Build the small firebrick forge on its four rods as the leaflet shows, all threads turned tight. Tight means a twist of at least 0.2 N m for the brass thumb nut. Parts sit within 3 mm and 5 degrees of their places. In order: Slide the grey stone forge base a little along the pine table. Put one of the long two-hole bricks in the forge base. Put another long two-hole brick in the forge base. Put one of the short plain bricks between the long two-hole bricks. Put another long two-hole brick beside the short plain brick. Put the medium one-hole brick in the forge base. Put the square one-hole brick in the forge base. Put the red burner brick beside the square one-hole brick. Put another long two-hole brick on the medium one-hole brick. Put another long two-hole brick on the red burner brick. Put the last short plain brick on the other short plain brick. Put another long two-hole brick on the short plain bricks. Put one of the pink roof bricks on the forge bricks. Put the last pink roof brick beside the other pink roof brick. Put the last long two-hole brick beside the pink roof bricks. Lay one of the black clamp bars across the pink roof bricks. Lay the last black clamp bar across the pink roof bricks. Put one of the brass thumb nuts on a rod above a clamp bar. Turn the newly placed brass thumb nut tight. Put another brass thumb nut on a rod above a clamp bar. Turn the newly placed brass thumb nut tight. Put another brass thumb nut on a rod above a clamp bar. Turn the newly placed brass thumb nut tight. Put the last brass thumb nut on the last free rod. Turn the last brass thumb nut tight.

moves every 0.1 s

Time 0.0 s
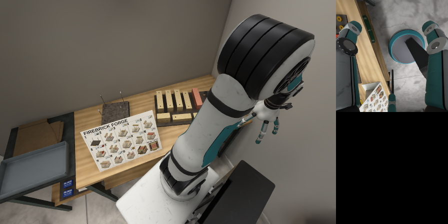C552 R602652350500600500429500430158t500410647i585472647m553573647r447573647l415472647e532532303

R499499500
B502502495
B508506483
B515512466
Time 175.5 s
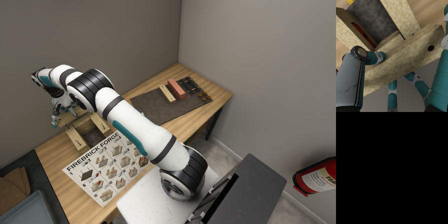C552 R363670383500600500430500571047t500469645i610464630m517526646r483526646l389464631e445575330

R503507500
R502507500
hold
R501500500
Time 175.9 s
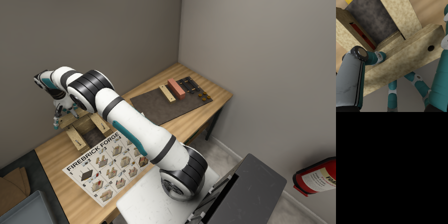C552 R363673383500600500430500571047t500469645i610464630m517526646r483526646l389464631e444576330

hold
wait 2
R502498500
R503498500
hold
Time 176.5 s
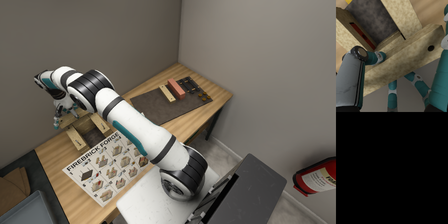C552 R364673383500600500430500571047t500469645i610464630m517526646r483526646l389464631e444576330

hold
R502498500
hold
R502500500
R502511500
R502523500
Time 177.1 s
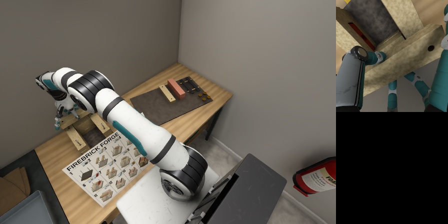C552 R364677383500600500430500571047t500469645i610464630m517526646r483526646l389464631e444577331

R502527500
R501524500
R502513500
hold
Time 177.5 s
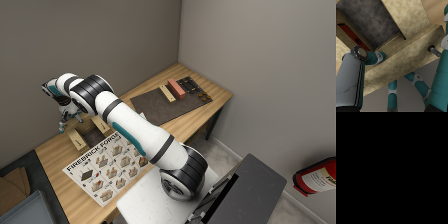C552 R364686383500600500430500571047t500469645i610464630m517526645r483526646l389464631e442582332

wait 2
R501499500t500524488m489482491r511480490
Rt500509497i501500500m496493498r504493498
Rt500499500i500499500m500500501r500501500
Ri499500500m500501500
Rt500500499m500500499r500500499
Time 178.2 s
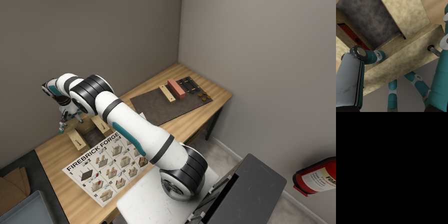C552 R364685384500600500430500571051t500466646i610464630m518528646r482528646l389464631e442582332

Rt500500499m501500499r499500499
Rt500499500m501501500r499501500
Rm502501500r499501500
Rm501501500
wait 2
R502484500i503499498r499501500
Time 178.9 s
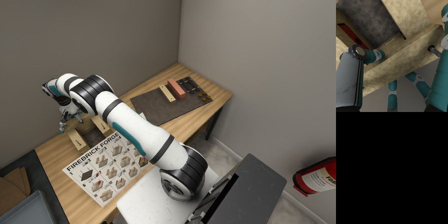C552 R364685383500600500430500571054t500465646i608464632m519529646r481529646l389464631e442582332

R504469501t500499500i501500500m501500500r498501500l499500499
R512457505500497501500
R522457510499494500500i500500501m502501501r498500501l499499499
R535469517499490500500t500499501i501500500l499499499
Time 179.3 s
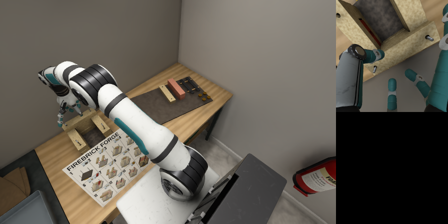C552 R370669387500600500426500567056t500464646i610464631m521529646r479530646l388464630e447572331

R544487523500487500500i502500499
R549501525500486500500i502500498
R549508525500485500500
R549512525500485499500
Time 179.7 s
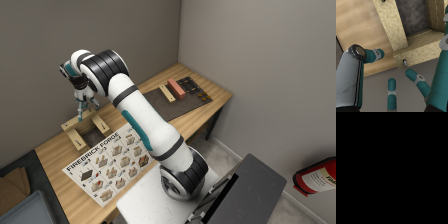C552 R390670397499600500413500549057t500463647i612464629m521530647r478530647l388463630e457563334

R549512525500486499500
R549511525500486500500i500500501
R550510524500486500500
R550511524500486500500i500500501
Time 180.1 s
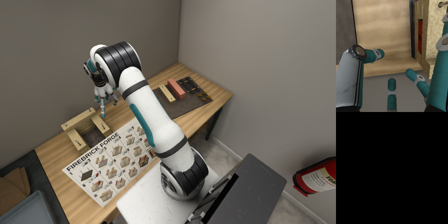C552 R410675407500600500405500530057t500463647i613463629m521530647r478530647l388463630e465560339

R549511525501486500500
R549511525501485500500
R549511524500485499500i501500499
R548512524500486499500
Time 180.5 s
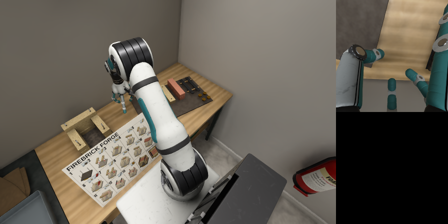C552 R431680418500600500400500508057t500463647i611464631m521530647r478530647l388463630e474560345

R548512524500486500500
R549511524500486500500i502499498
R549511524500486500500
R548511524501485500500
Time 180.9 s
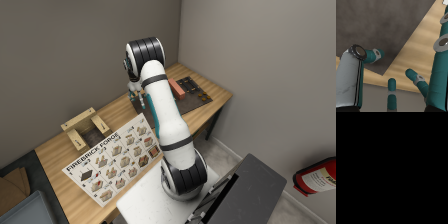C552 R449685427500600499401500490057t500463647i612464630m521530647r478530647l388463630e482563352

R548511525501485500500
R548511524501486500500
R549512524500486499500
R548511524500486499500
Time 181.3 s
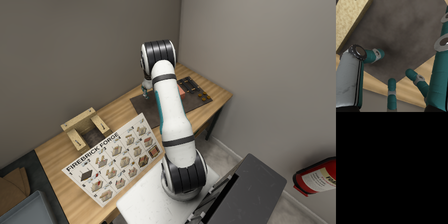C552 R472691439500600499406500466057t500463647i613463629m521530647r478530647l388463630e491568358

R546511523500486500500
R538509519501488500500
R529506513501491500500
R515502506
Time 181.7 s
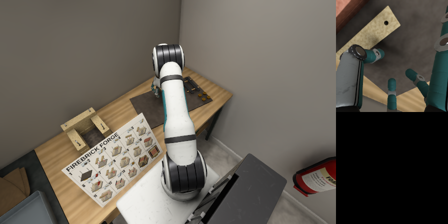C552 R487695447499600500412499452057t500463647i613463629m521530647r478530647l388463630e498574363

R505500501
hold
hold
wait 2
R499499498
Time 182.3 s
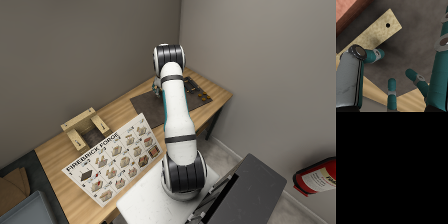C552 R487695447500600500412500452057t500463647i613463629m521530647r478530647l388463630e499574364

hold
hold
hold
B500496500
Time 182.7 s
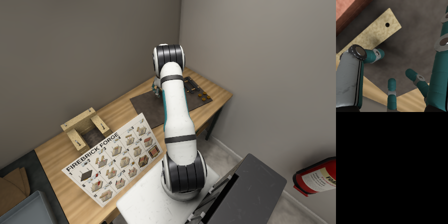C552 R487695447500600500412500452057t500463647i613463629m521530647r478530647l388463630e499574364

B499485500
B499471500
B499457500
B500448501
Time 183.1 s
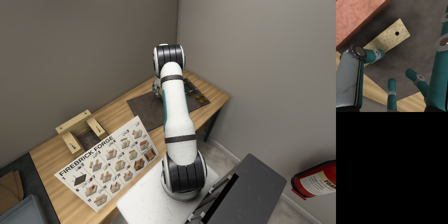C552 R487694448500600500412500452057t500463647i613463629m521530647r478530647l388463630e502574367

B500445501
R500499499 B499448500
B499455500
B499467500
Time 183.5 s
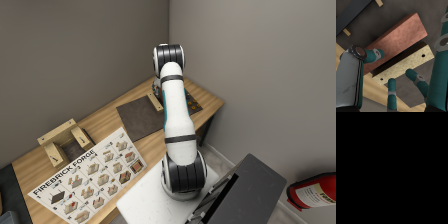C552 R486695446500600500412499452057t500463647i613463629m521530647r478530647l388463630e498574363

B500482500
hold
hold
hold
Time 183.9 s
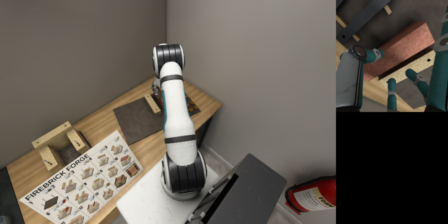C552 R486695446500600500412500452057t500463647i613463629m521530647r478530647l388463630e498574363

hold
hold
hold
hold
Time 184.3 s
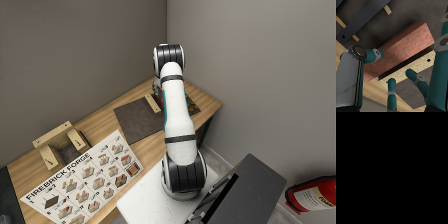C552 R486695447500600500412500452057t500463647i613463629m521530647r478530647l388463630e499574364

hold
R500508500
R500517501
R500521500
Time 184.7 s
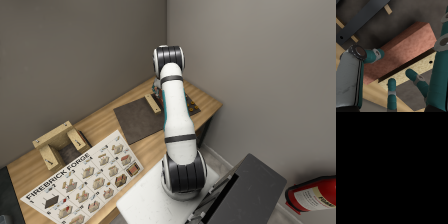C552 R486699447500600500412500452057t500463647i613463629m521530647r478530647l388463630e498577365

R500517499
R500509499
hold
hold
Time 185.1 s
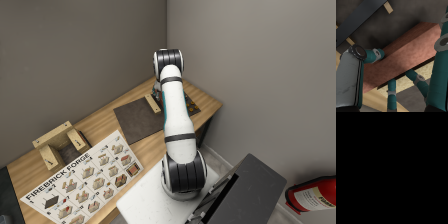C552 R486704447500600500412500452057t500463647i613463629m521530647r478530647l388463630e498580367

hold
Rt500504500m498497500r502497500
Rt500506500m497496500r503496500
Rt500506500m497495500r503496500
Rt500501500m499498500r501499500
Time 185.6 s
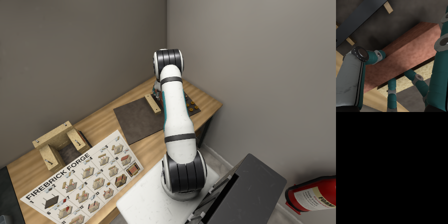C552 R486703448500600500412500452052t500467647i613463629m520528647r480528647l388463630e498580367

Rt500513494i498501501m494491495r507490495l502501501
Rt500525487i496502504m488482490r513481490l504502504
Rt500531482i493502506m484478486r516477486l506502505
Rt500531482i493502506m485477486r516477486l506502505
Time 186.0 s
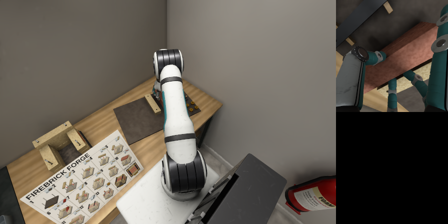C552 R486704447500600500412500452047t500469646i607465634m517527646r482527646l392465634e498580366

Rt500531481i493502505m485476486r515476485l506502505
Ri494502504r515475485l506502505
Ri496501503m485475485l506502504
Ri494502504l506502504
